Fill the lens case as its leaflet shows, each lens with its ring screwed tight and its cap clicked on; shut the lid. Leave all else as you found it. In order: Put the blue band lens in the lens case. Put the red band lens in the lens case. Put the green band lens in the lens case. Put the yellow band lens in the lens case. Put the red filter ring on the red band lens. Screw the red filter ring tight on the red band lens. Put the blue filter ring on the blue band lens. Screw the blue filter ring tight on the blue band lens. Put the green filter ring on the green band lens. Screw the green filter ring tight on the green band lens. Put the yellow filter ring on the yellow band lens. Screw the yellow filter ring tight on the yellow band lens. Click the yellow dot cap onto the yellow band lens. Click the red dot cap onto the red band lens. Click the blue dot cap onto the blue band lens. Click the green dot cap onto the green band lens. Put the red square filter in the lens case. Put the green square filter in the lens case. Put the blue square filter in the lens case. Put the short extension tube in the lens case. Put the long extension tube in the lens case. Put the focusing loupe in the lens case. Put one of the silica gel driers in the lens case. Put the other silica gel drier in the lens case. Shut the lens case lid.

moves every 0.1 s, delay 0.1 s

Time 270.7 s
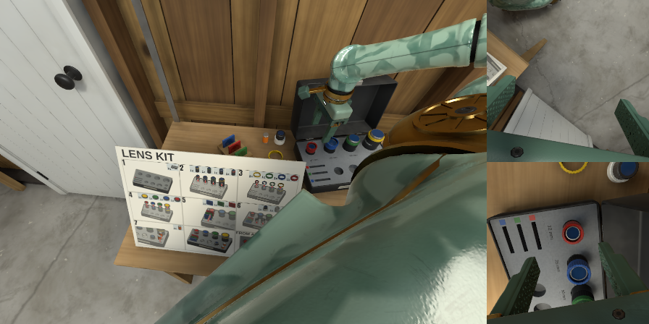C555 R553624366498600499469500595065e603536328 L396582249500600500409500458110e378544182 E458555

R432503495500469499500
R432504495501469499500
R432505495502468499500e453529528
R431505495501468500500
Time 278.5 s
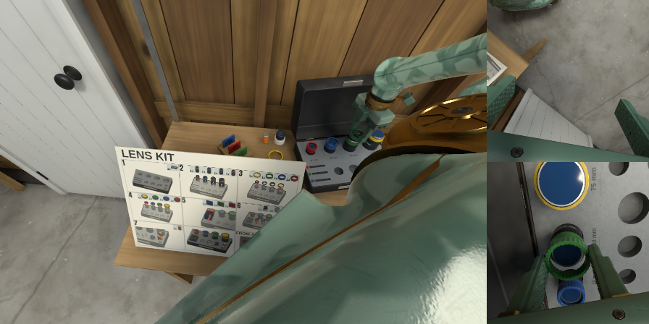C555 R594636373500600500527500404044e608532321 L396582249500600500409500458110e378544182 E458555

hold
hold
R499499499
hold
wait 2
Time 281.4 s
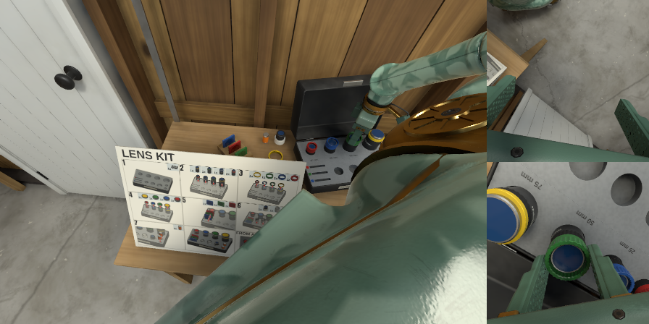C555 R594640374500600501426500433044e606533324 L397582249500600500409500458110e378544182 E458555

R500504498499561500500
R500504498499561500500
R500504498499560500500
R500504498499560500500
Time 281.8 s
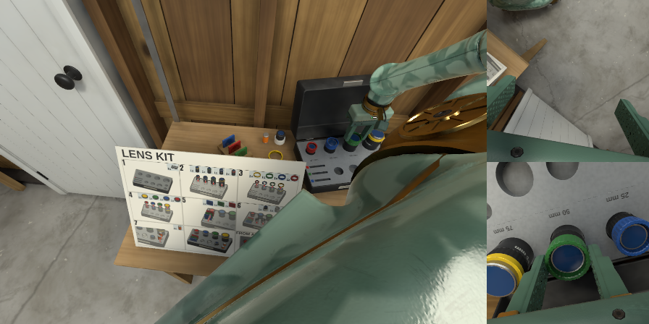C555 R594640373500600500401500513044e606532325 L397582249500600500409500458110e378544182 E458555

R500504498500561500500e500503501
R499504497500561500500e500504501
R499504498499561500500e499502501
R499504498499558501500e499501501
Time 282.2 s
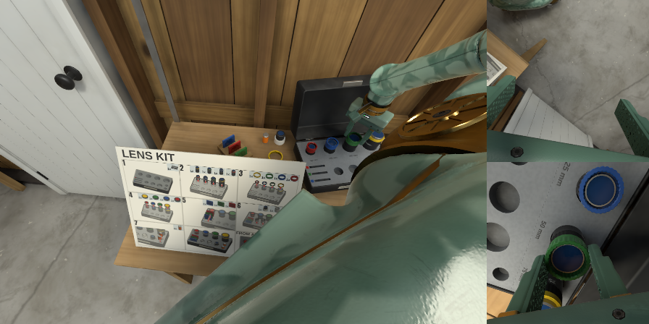C555 R594640373501600501447500585044e606532325 L397582249500600500409500458110e378545182 E458555

R499504498499545500500
R499504498500530500500
R499504498500515500500
hold
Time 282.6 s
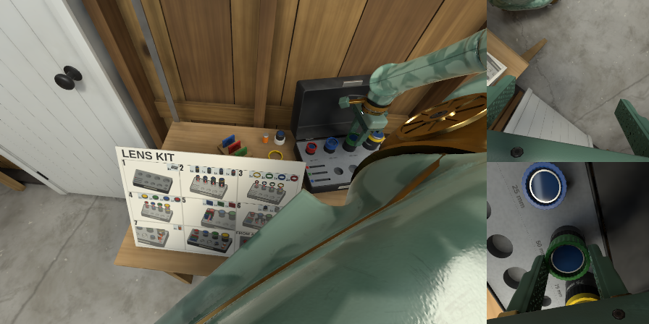C555 R594640373500600501501499600044e605532325 L396582249500600500409500458110e378545182 E458555

hold
hold
R499503499499500501514
R499501499499500501510
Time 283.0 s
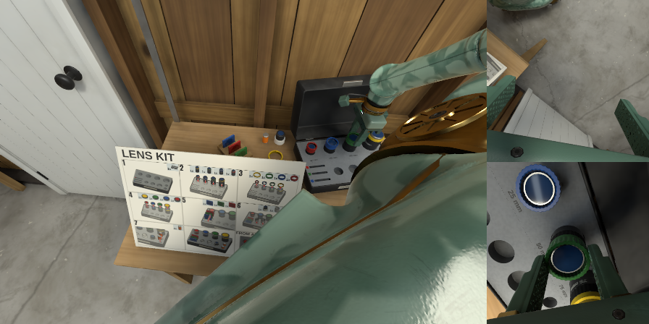C555 R594640373500600500503500600044e605532325 L396582249500600500409500458110e378545182 E458555

hold
R500499499500497500500
R500498499500486500500
R500497500500473500500
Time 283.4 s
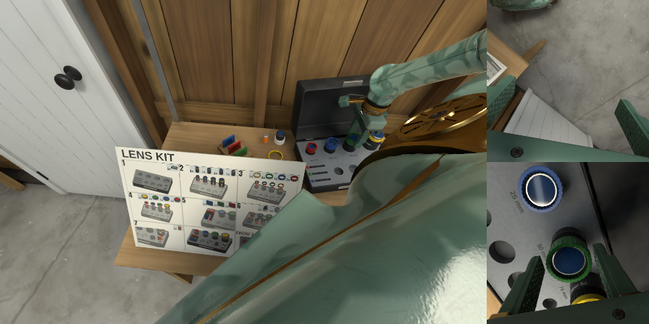C555 R594640373500600500495500600054e605532325 L396582249500600500409500458110e378545182 E458555

R500498501500457500500
R500499500500446500500
R500500500500441500500
R500499500500440501500
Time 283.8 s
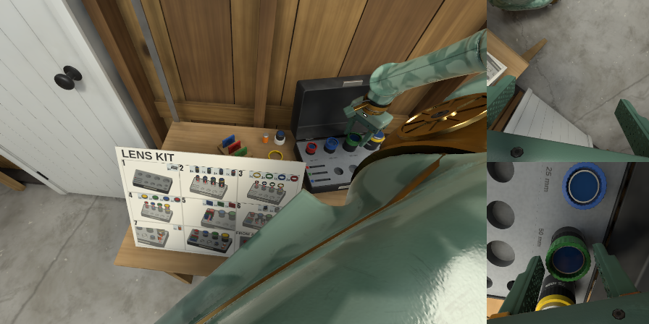C555 R594640373500600500431500572054e606532324 L396582249500600500409500458110e378545182 E458555

R500500500500439501500
R501500500500440500500
R500500500500440500500
R500499500500439500500
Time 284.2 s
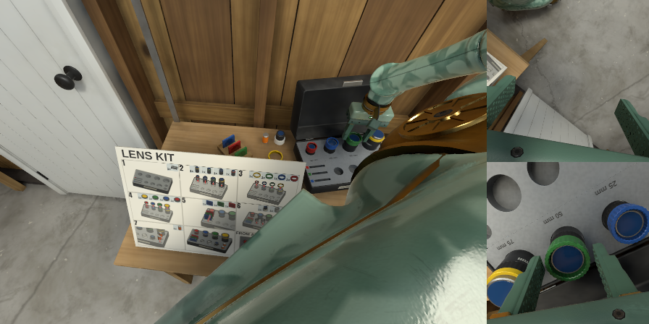C555 R594640373500600500400500494054e606532324 L396582249500600500409500458110e378545182 E458555

R500500499500439500500
R500500499500440500500e503504497
R500500500500440500500
R500499500500440501500
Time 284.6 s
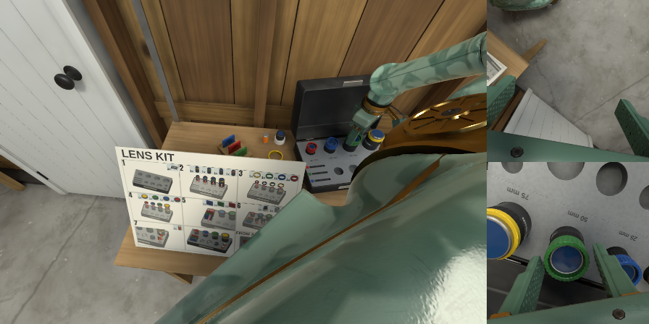C555 R594639373500600500441500419054e607533323 L397582249500600500409500458110e378544182 E458555

R501500499500440500500
R500500500500442500500
R500500500500455500500
R500499500500471500460
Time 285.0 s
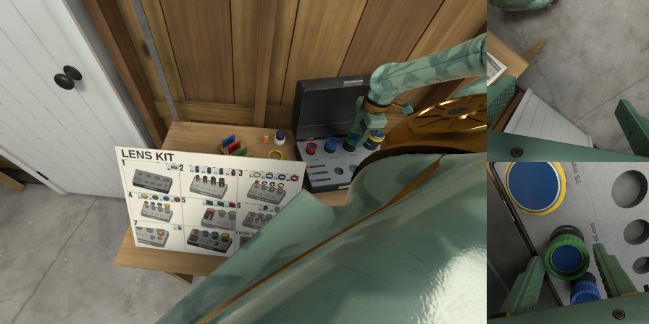C555 R594639373500600500515500401054e607533323 L397582249500600500409500458110e378544182 E458555

R500499500500486500460
R500500500500495500460
R500499500500499500490
R500500500500503500490
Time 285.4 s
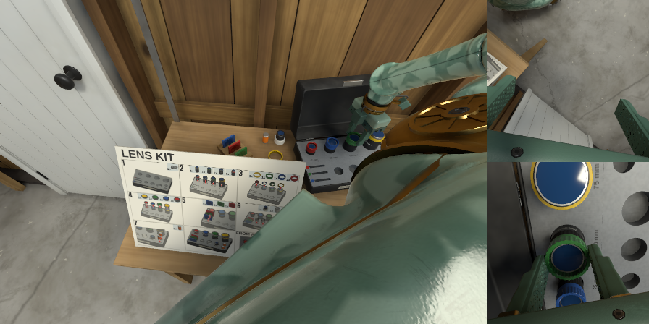C555 R594639373500600500528500404044e607534323 L397582249500600500409500458110e378544182 E458555

R500501500500514500490
R500502499500527500500
R501503499500543500500
R501503499500554500500
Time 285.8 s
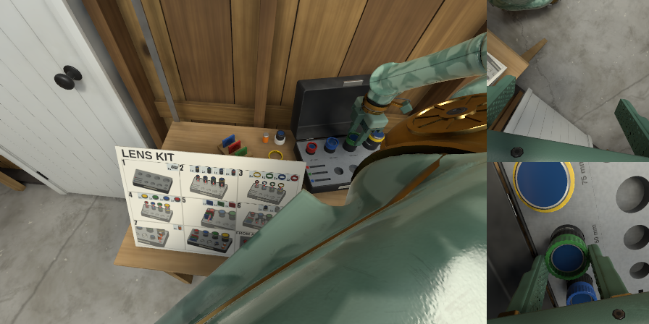C555 R594639373500600500492500400044e607533323 L397582249500600500409500458110e378544182 E458555

R500503499500560500500
R500503499500561500500
R500503499500560500500
R500503499499561500500
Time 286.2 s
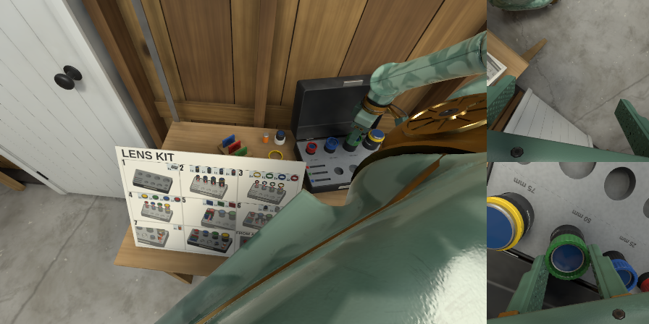C555 R594639373500600501419500441044e606532324 L397582249500600500409500458110e378544182 E458555

R500503499499561500500e500504501
R500504499499561500500
R500504499500561499500
R500504498500561499500
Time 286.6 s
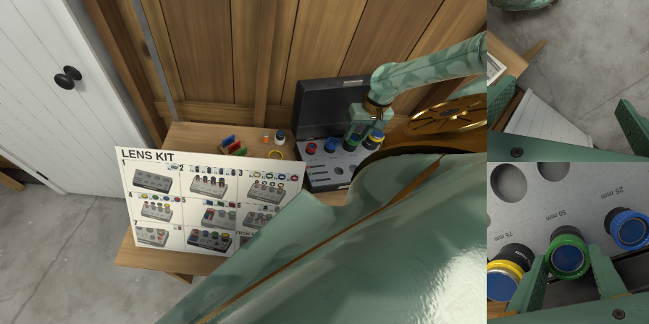C555 R594639373500600500403500524044e606533324 L397582249500600500409500458110e378544182 E458555

R500504499499561500500
R500504499499561500500
R500504499499561500500
R499504499500558500500
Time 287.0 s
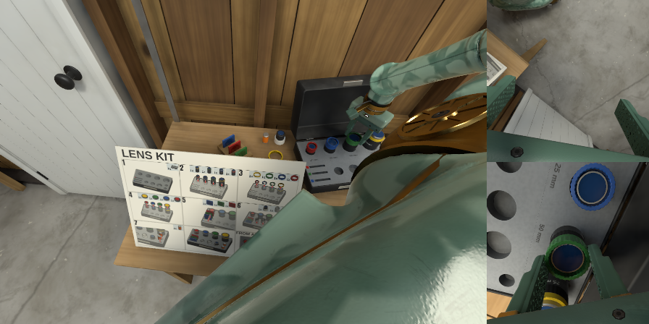C555 R594640373500600500456500590044e605532325 L397582249500600500409500458110e378544182 E458555

R499504499500545500500
R499504499499530500500
R499504499499515500500
hold
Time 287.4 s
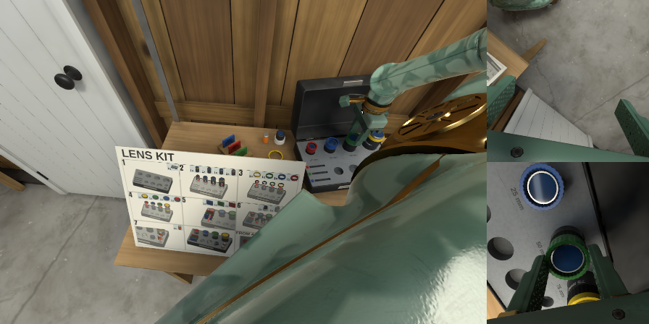C555 R594640373500600500502500600044e605532325 L397582249500600500409500458110e378544182 E458555

hold
hold
R499503499499500500514
R499501499499500500510
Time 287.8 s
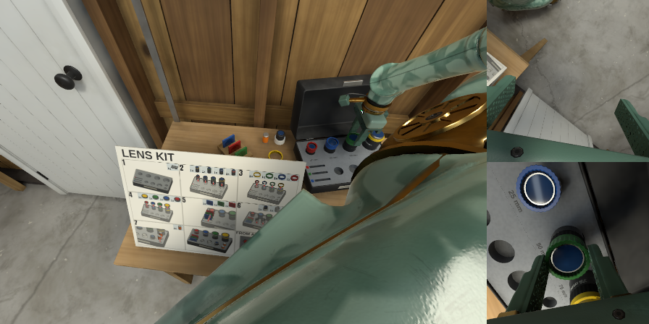C555 R594640373500600500502500600058e605532325 L397582249500600500409500458110e378544182 E458555

hold
R500498500500498501500
R500498500500487501500
R501498500500473500500
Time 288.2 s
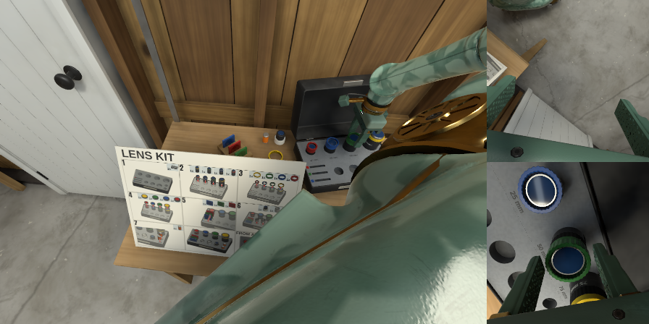C555 R594640373500600500495500600054e605532325 L397582249500600500409500458110e378544182 E458555

R501499500500457500500
R500500499500446500500
R500500499500441500500e503504497
R500500500500440500500
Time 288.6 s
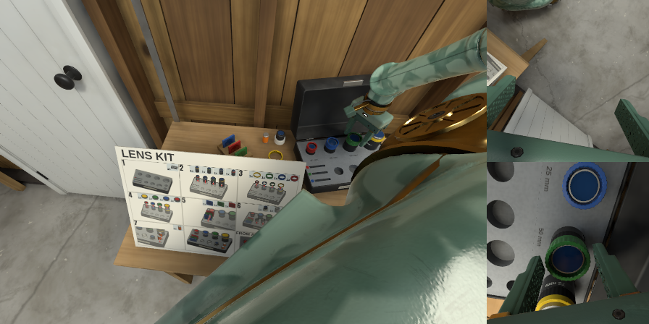C555 R594639373500600500431501572054e606532324 L397582249500600500409500458110e378544182 E458555

R500499500500440501500
R501500499500439500500
R500500500500439500500
R500500500500440500500
